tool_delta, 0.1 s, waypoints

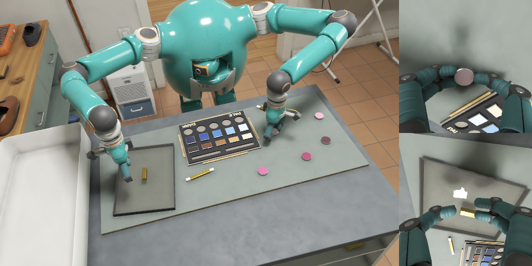R -306 791 578, 0 100 0, -37 0 93, 27, tips 0 -23 129, 12 21 130, -12 22 130. L 178 866 761, 0 100 0, -52 0 -85, 24, tips 0 20 128, 12 -21 130, -12 -21 130. Base. Camera 877, -7 74 67, 100 10 0

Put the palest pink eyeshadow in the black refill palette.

R499501499500500500499t500501500i500499500m500500500 L462499467500500500486t500496499i500504499m500504499 B500500500
